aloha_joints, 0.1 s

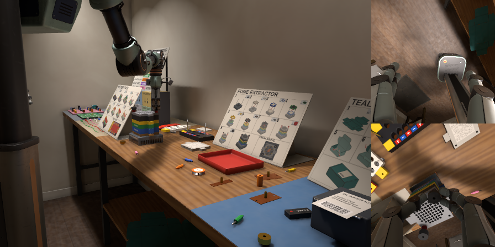R joints 30 6 71 5 -102 167, 573 -285 181, 0 0 -100, -98 -19 0, 24, tips 0 -21 145, 12 20 146, -12 20 146. L joints -5 24 123 27 -115 105, 367 309 222, 0 0 -100, 0 -100 0, 126, tips 0 75 145, 12 -74 147, -12 -74 147. Torso joints 891. Base. Camera -797 -615 350, 97 13 -18, 14 -99 0
[-0.089, 0.425, 2.153, 0.471, -2.009, 1.824, 1.00, 0.000, 0.075, 0.145, 0.012, -0.074, 0.147, -0.012, -0.074, 0.147, 0.529, 0.104, 1.247, 0.088, -1.779, 2.920, 0.19, 0.000, -0.021, 0.145, 0.012, 0.020, 0.146, -0.012, 0.020, 0.146, 0.891, 0.000, 0.000, 0.000]

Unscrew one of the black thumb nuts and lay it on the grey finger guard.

[-0.088, 0.425, 2.153, 0.471, -2.009, 1.824, 1.00, 0.000, 0.075, 0.145, 0.012, -0.074, 0.147, -0.012, -0.074, 0.147, 0.526, 0.102, 1.253, 0.086, -1.781, 2.747, 0.14, 0.000, -0.018, 0.145, 0.012, 0.016, 0.146, -0.012, 0.015, 0.146, 0.891, 0.000, 0.000, 0.000]
